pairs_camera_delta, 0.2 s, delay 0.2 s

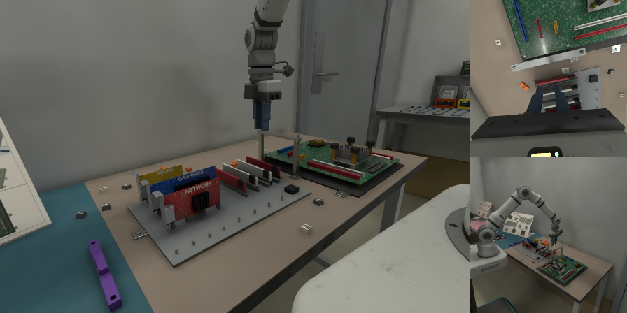R 75 -87 675, 4 95 31, 52 25 -82, 24. Base. Camera 268, -3 -95 -32

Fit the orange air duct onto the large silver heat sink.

position x=-117 y=+10 z=-15 rotation rx=-1.5 ry=-39.4 rz=-12.6 | base forward=+0 left=+0 turn_left=+0.0
